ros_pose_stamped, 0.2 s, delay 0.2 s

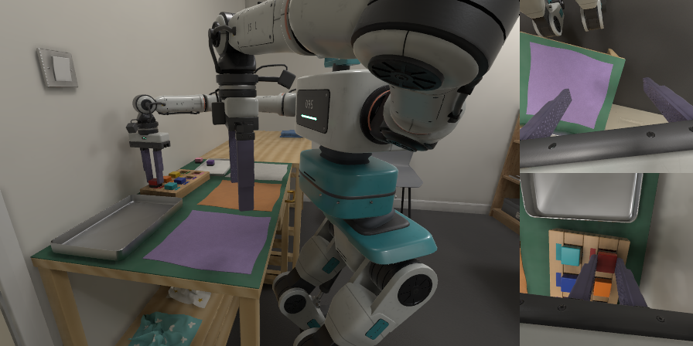R 600 -287 62, 0 0 -100, 88 -47 0, 31. L 350 175 183, 0 0 -100, 0 100 0, 128. Base. Camera 403 622 357, -19 -93 -31, -98 20 -1
right_pose: {position: {x: 0.5997, y: -0.2869, z: 0.0615}, orientation: {x: -0.856, y: -0.517, z: 0.001, w: 0.001}}
right_gripper: {position: 0.0315}
left_pose: {position: {x: 0.3498, y: 0.1749, z: 0.1826}, orientation: {x: 0.000, y: -1.000, z: 0.000, w: 0.000}}
left_gripper: {position: 0.1280}
base: {forward: 0.0000, left: 0.0000, turn_left: 0.000}

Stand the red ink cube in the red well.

right_pose: {position: {x: 0.5997, y: -0.2865, z: 0.0548}, orientation: {x: -0.856, y: -0.517, z: 0.000, w: 0.001}}
right_gripper: {position: 0.0267}
base: {forward: -0.0001, left: 0.0000, turn_left: 0.000}
